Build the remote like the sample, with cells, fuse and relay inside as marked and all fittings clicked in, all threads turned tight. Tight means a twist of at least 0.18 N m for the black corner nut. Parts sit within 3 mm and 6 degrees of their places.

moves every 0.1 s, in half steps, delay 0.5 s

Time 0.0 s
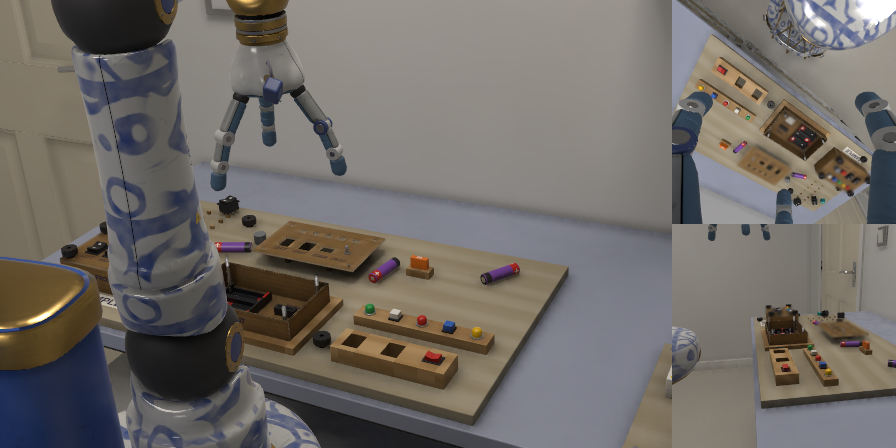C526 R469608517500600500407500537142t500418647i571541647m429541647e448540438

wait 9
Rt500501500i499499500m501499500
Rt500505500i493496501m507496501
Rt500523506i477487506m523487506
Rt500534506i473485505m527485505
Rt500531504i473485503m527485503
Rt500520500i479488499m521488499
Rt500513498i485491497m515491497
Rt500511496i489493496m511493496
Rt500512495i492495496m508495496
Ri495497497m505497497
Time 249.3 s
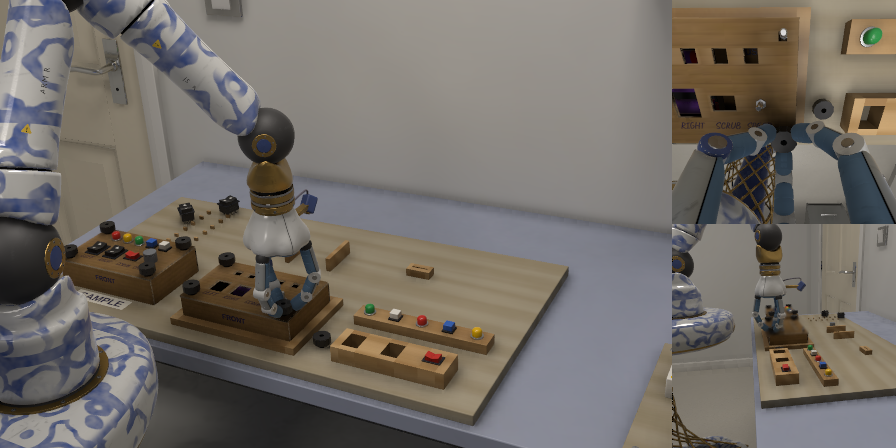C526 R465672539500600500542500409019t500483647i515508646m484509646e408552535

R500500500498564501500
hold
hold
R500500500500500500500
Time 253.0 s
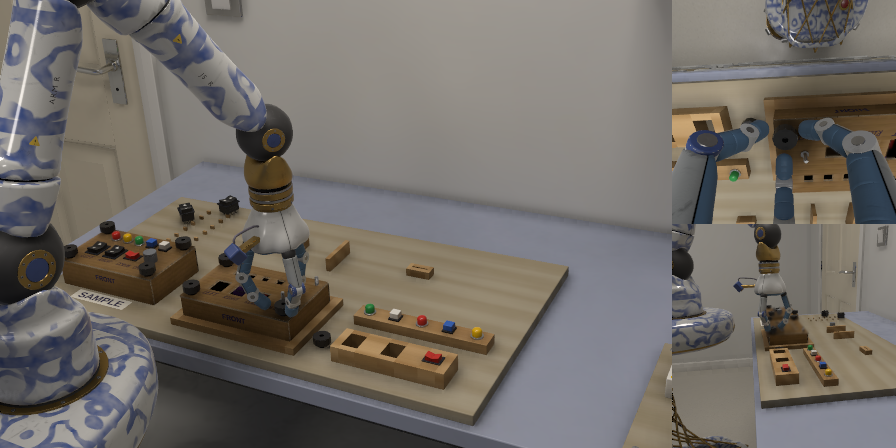C526 R465670539500600500454500589035t500475647i522512647m478513647e417546516

R500504500500436500500
R500502500500478500500
hold
hold
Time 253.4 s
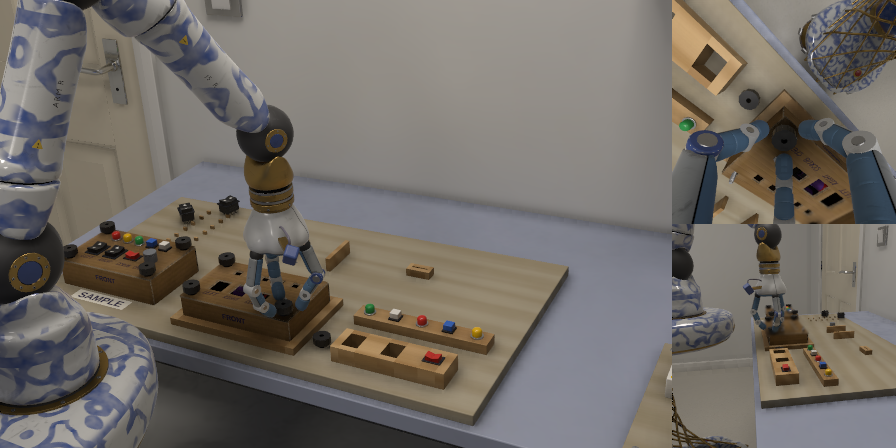C526 R465671539500600500401500514035t500475647i522512647m478513647e419546513

Rt500504500i497499500m503498500
Rt500506500i496498500m505497500
Rt500506500i496498500m505497500
Rt500506499i496497500m505497499
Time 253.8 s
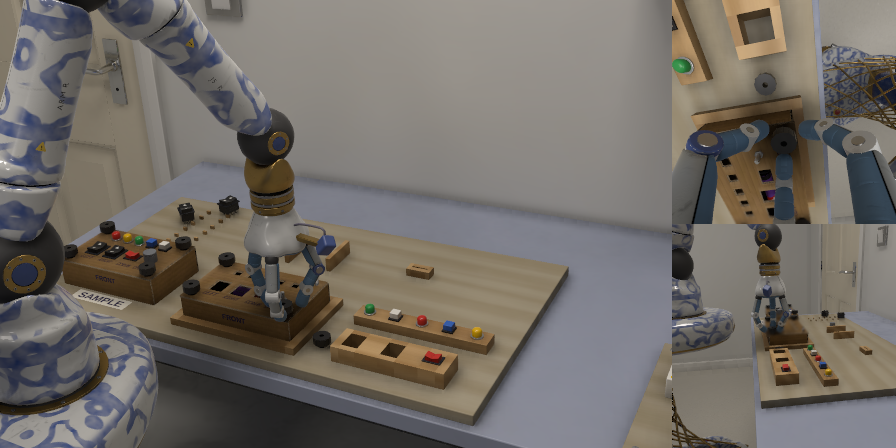C526 R465672539500600500406500465035t500475647i522512647m478513647e421547511

Rt500506499i496497500m505497499
Rt500501500i496497500m501499500
Ri495498500
Rt500505498i495498498m506496497
Rt500512494i488494493m514492492
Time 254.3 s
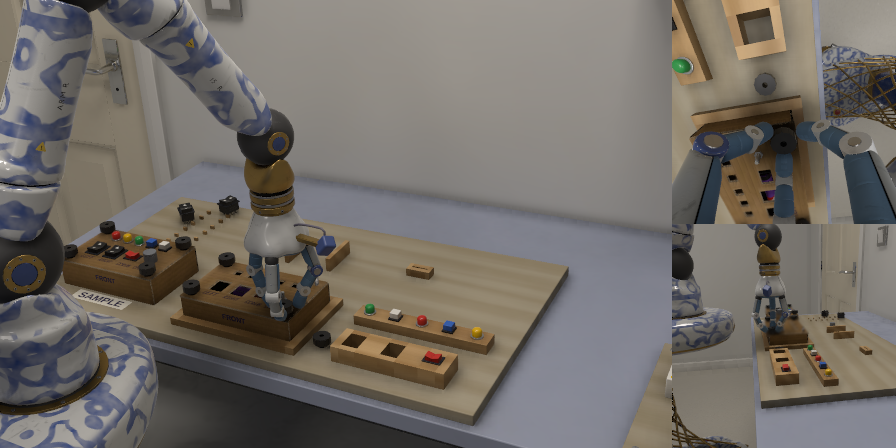C526 R465672539500600500406500465026t500480647i519511647m482511647e421547511

Rt500514493i486492491m517490491
R500498500500506500500t500513494
R500498500500546500500i487493493
R500500500500588500500
R500500500500606500500i486493492m516489491
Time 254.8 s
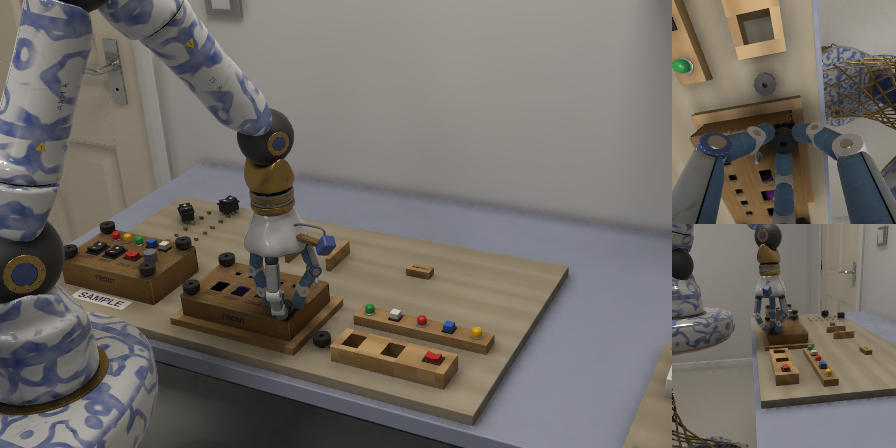C526 R465672539500600500406500465022t500481647i515509647m483510647e421547511

R500500500500610500500t500514494i483492491m517488490
R500498500500612500500t500515492i481491489m519486488
R500498500500612500500t500516492i480491488m520486488
R500500500500610500500
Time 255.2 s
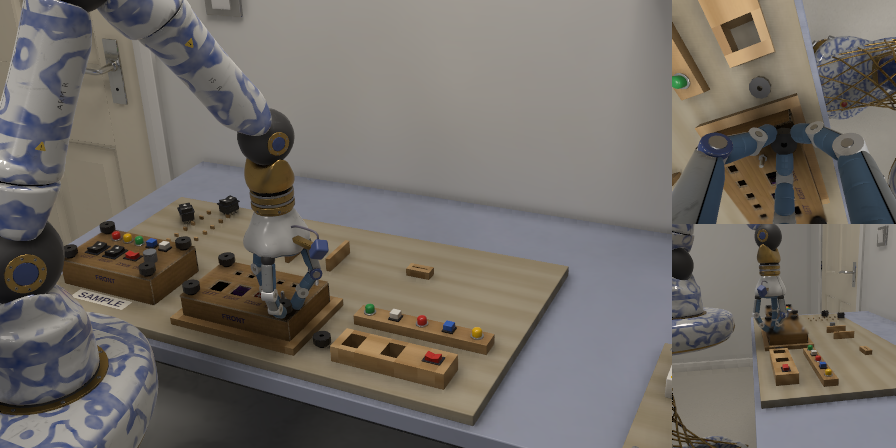C526 R465672539500600500401500488019t500483646i515508646m484510647e421547512

R500500500500610500500m520485487
R500500500500612500500
R502500499500610500500
R502500499500610500500
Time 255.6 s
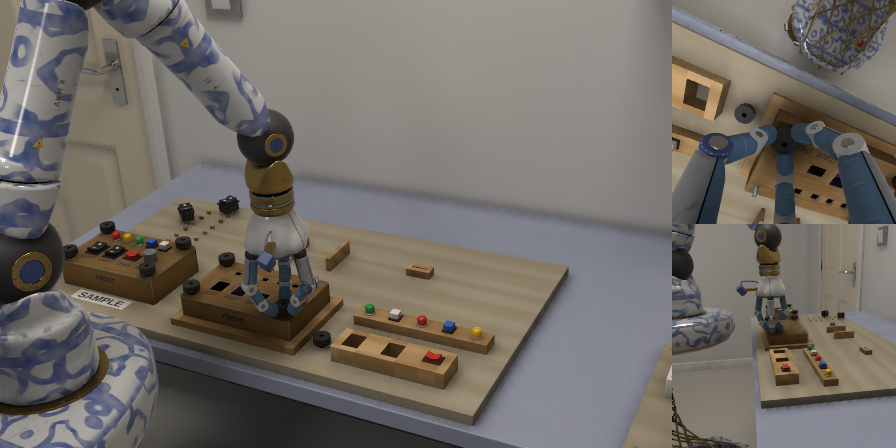C526 R465672539500600500425500566018t500484646i515507646m485510646e419547515

R502500499500610500500e488504524
R502500499500610500500i479492488m519485488
R502498499500612500500
R504498498500612500500
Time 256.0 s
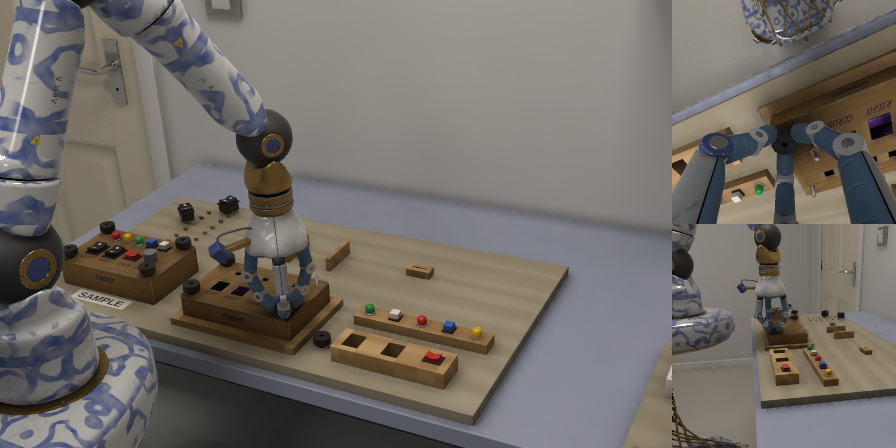C526 R465672539500600500499500600018t500484646i515507646m485510646e417547518

R504500498500610500500i478493488m518484488
R504500498500610500500
R503500496500610500500
R503500496500612500500
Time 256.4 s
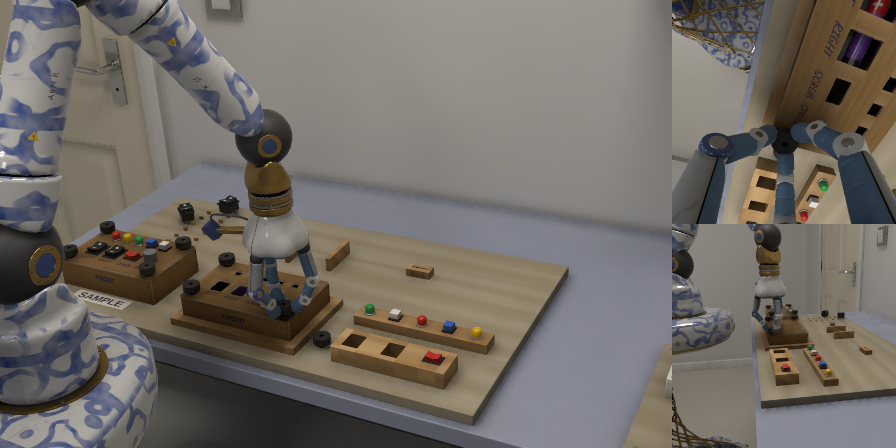C526 R465672539500600500573500568018t500484646i516507646m485510646e415548522

R501500497500612500500e481512533
R501500497500610500500
R501500497500610500500
R500500496500612500500
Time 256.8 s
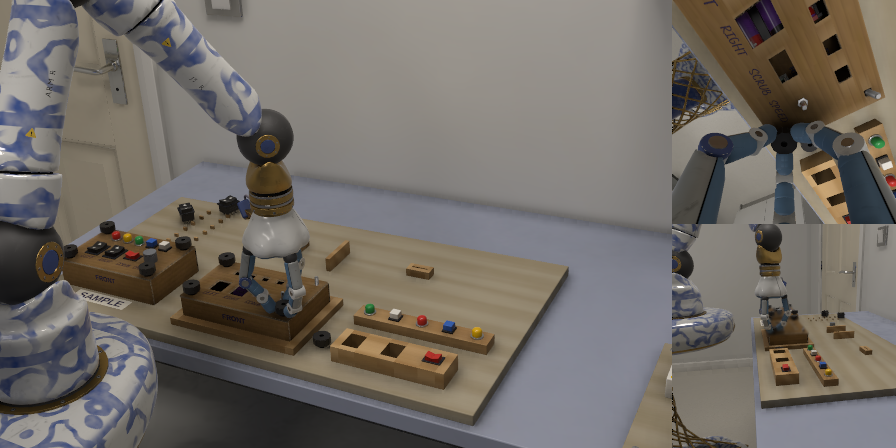C526 R465672540500600500600500491018t500483646i515507646m485509646e413549527

R498500496498612501500
R499500498498610501500
R499500498500610500500e476528549
R499500498500610500500
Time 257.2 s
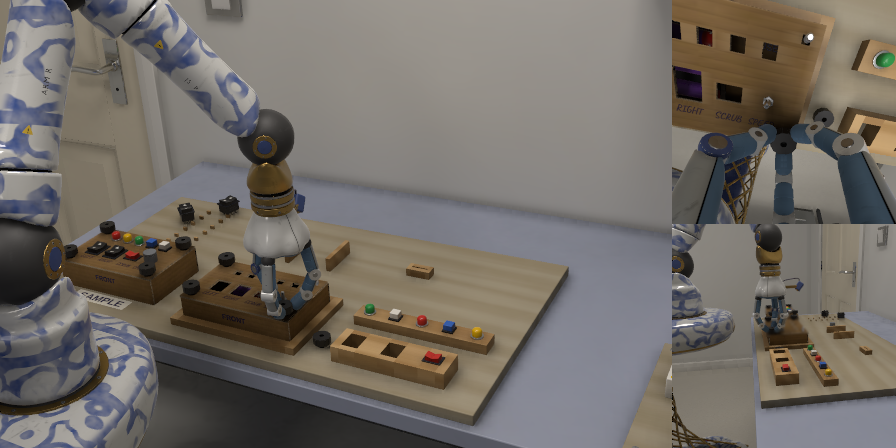C526 R465672540500600500560500420018t500483647i515508646m484509647e409551533

R497500499498602501500
R497500499498564501500
R499500498500522500500
R499500498
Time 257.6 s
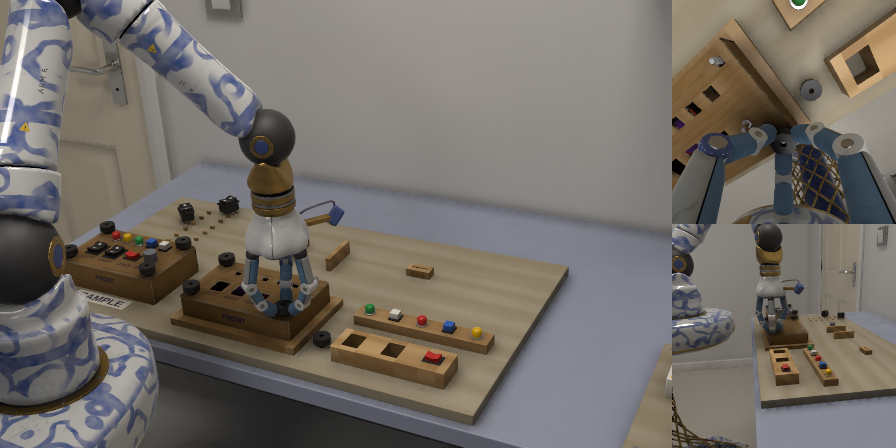C526 R466672539500600500480500402018t500483647i514508646m484509647e405555541

Ri481493489m520486487
R500500500500500500500t500513494i485494492m516489491
R500500500500506500500t500504499i495498498m506496498
R500498500500510500500t500499500i501500500m499500500
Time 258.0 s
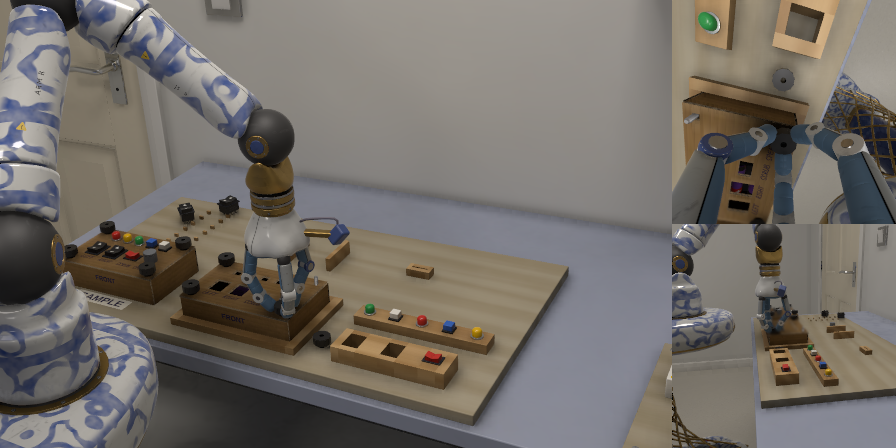C526 R465672539500600500428500430018t500483647i514508646m484509647e401561550

R500498500500508500500t500499500i501501500m499500500
R500498500500496500500t500498499i501501499m498500499
R500494500500454500500t500498499i501501499m498500499
R500492500499410498500t500494500i504503500m496502500
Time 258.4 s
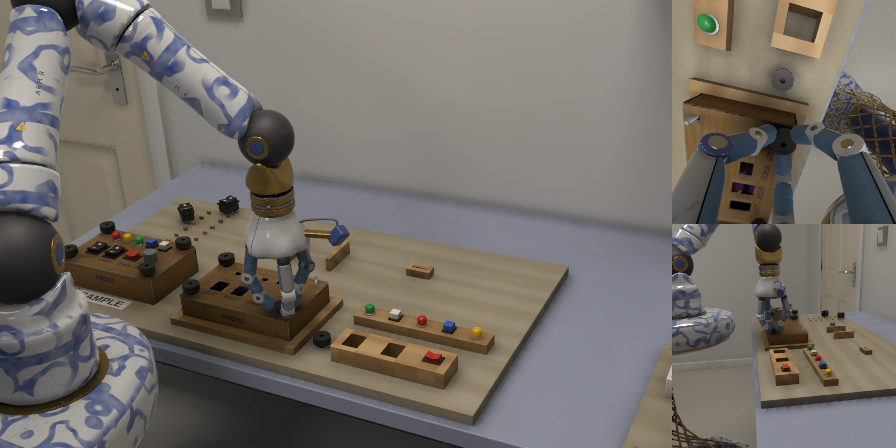C526 R465672539500600500428500431018t500483647i514508646m483509647e401561550

R499492498499392498500t500494500i506504500m496503500
R500496500500388500500t500496500i505503501m498503500
R500498500500388500500
R500498500500390500500
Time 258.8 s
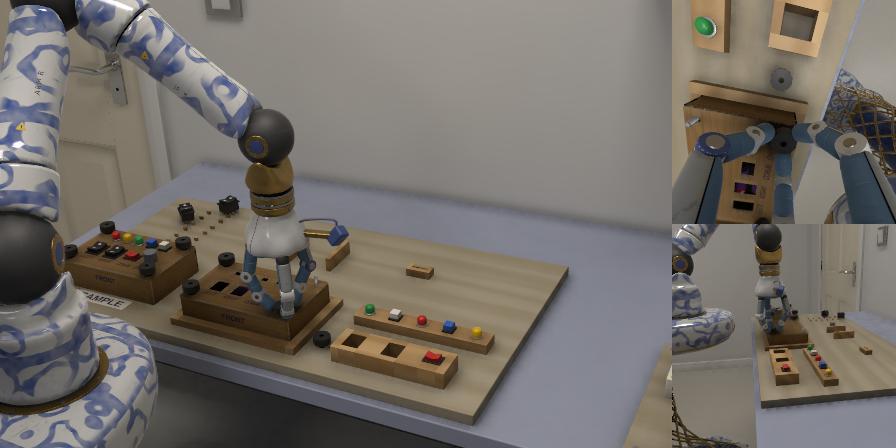C526 R465672539500600500429500429023t500480647i516509646m481510647e401561550

R500498500500390500500
R502500499500388500500
R500500500500388500500
R500498500500390500500
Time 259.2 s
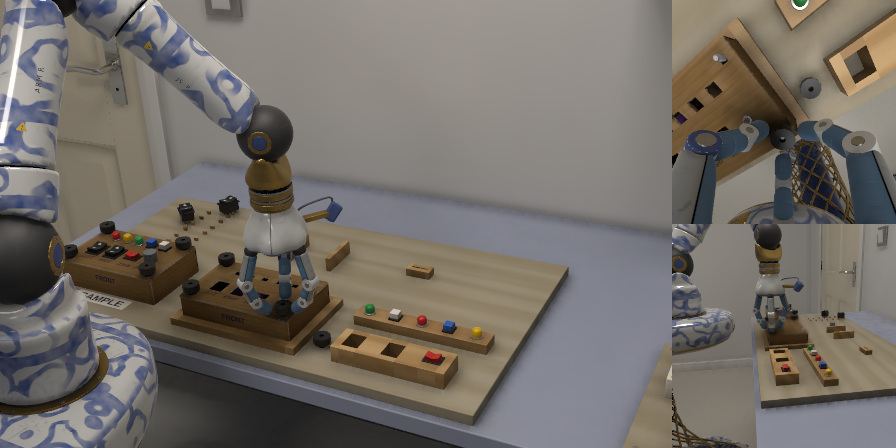C526 R465671539500600500502500400034t500475647i521512646m478512647e404555541

R500498500500390500500
R500500500500388500500
R500500500500388500500
R500500500500390500500
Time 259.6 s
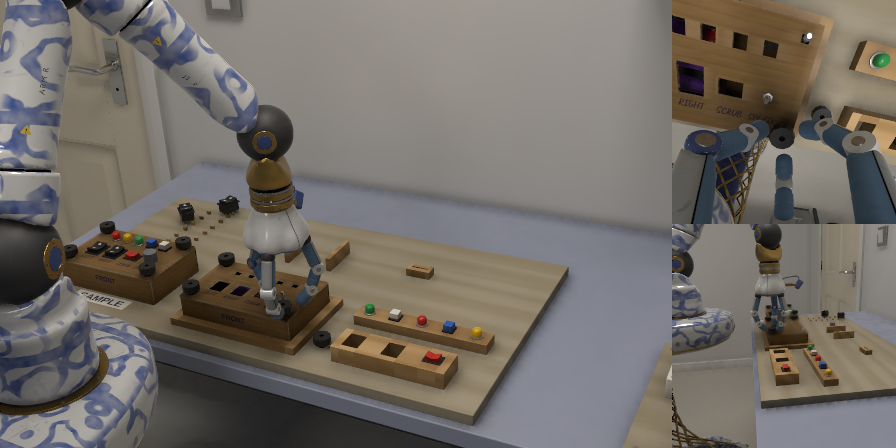C526 R465671539500600500577500436035t500475646i522513647m478513647e408550532

R500500500500390500500e509498486
R500500500500388500500
R500500500498388501500
R499498498498390501500
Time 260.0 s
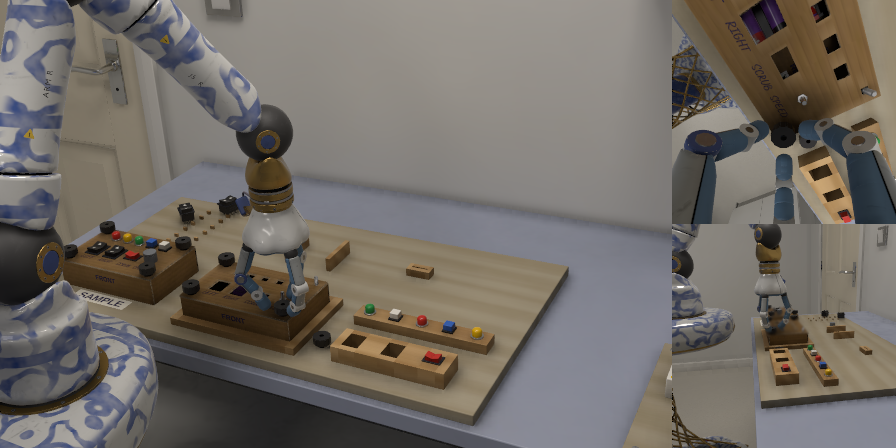C526 R465671539500600500599500515035t500475646i522513647m478513647e412548525

R500498500500390500500
R500500500500388500500
R500500500500388500500
R500500500500390500500
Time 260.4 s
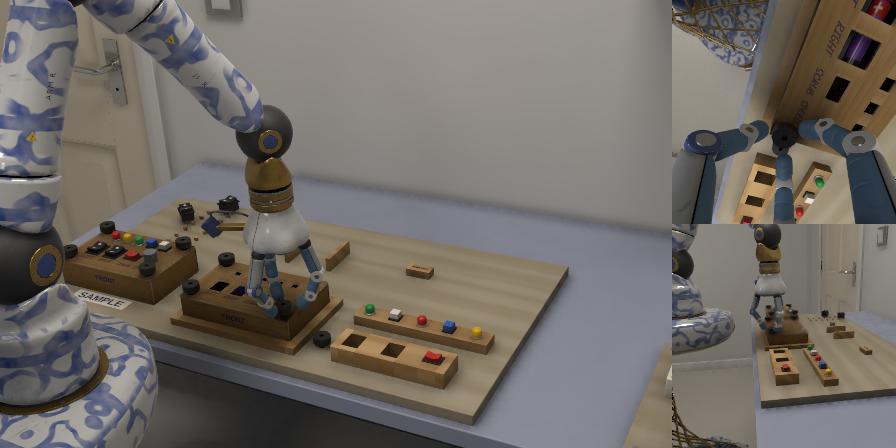C526 R465671539500600500563500578035t500475646i522513647m478513647e414547521

R500500500500390500500
R500500500500388500500
R500502500500388500500
R500504500500388500500
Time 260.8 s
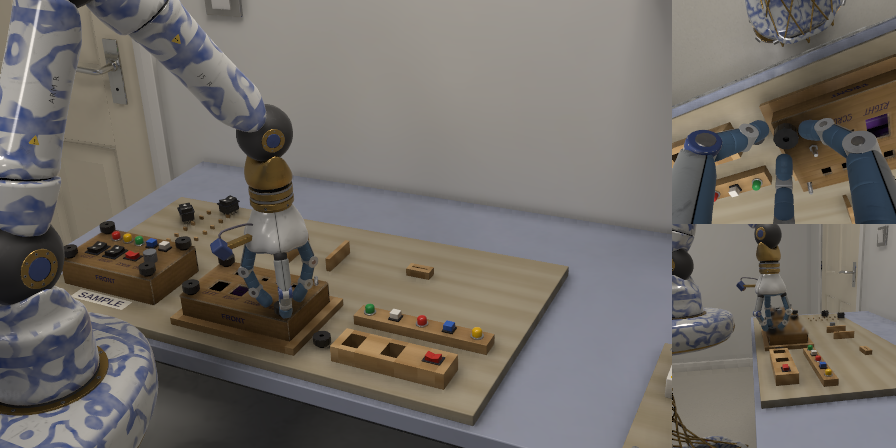C526 R465671539500600500483500599035t500475646i522513647m478513647e416547517

R500506500500388500500
R500506500500396500500
R499504498500436500500
R499502498500478500500
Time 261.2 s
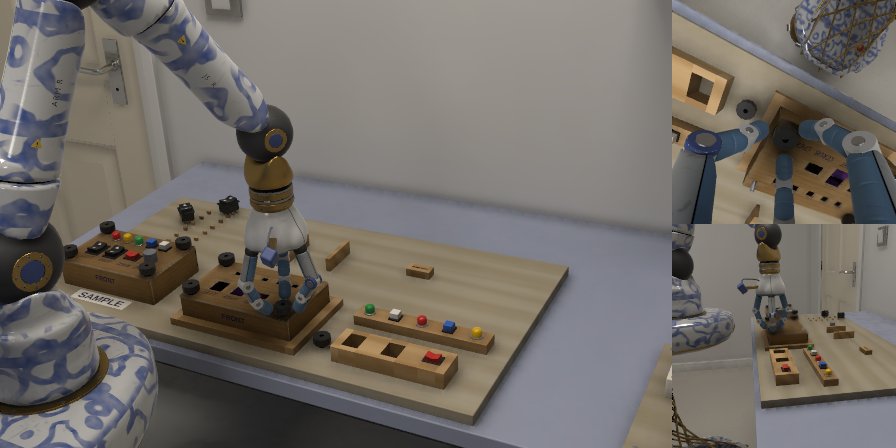C526 R465671539500600500410500543035t500475646i522513647m478513647e418546514

R500500500
hold
Rt500503500i497499500m503498500
Rt500505500i496498500m504497500
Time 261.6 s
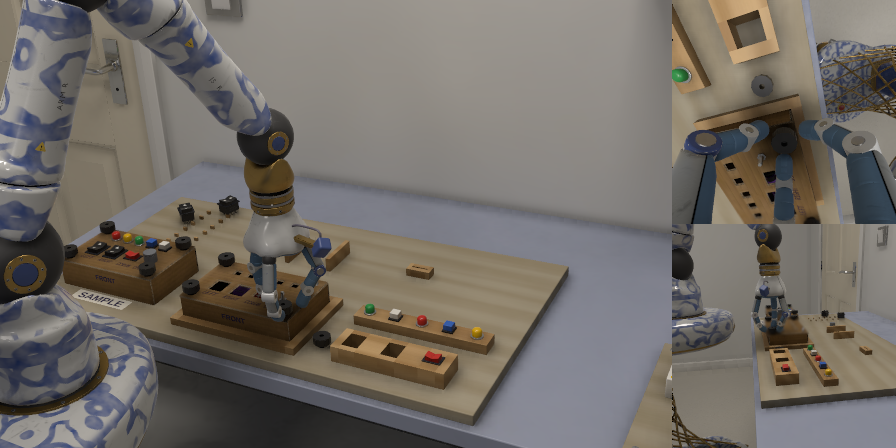C526 R465672539500600500405500468035t500475646i522513647m478513647e421547511

Ri495497500m504497500
Rt500505500i496497500m505497500
Rt500505500i495497500m501500500
Rt500505500i495497500
Rt500499500i495497500
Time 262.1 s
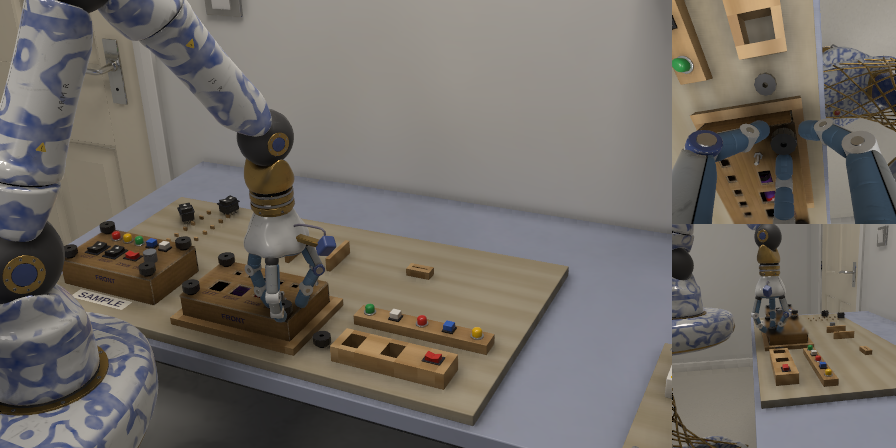C526 R465672539500600500407500464032t500476646i521512647m479512647e421547511

Rt500505497i493496496m509494496
Rt500510495i489493493m515491493
Rt500512494i486492491m517490491
R500500500500508500500t500511495m516491492
